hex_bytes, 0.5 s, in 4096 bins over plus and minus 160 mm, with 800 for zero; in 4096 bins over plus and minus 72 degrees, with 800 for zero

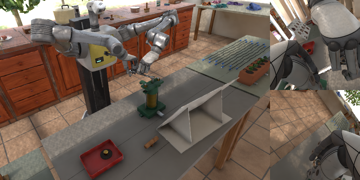R -36 562 1001, 15 98 -11, 60 0 80, 18, tips 16 33 134, 26 68 135, 7 68 135, -11 43 71. L 27 548 960, -25 97 -2, 53 16 84, 0, tips 18 -41 123, 20 -63 124, 7 -49 68, -11 -47 61. Base. Camera 765, -2 57 82, 100 3 0

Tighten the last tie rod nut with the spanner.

7996758167CC8016E0D278008008008008008008008008008008008007A97208198287D16DCFFF800800800800800800800800800800800800800800800
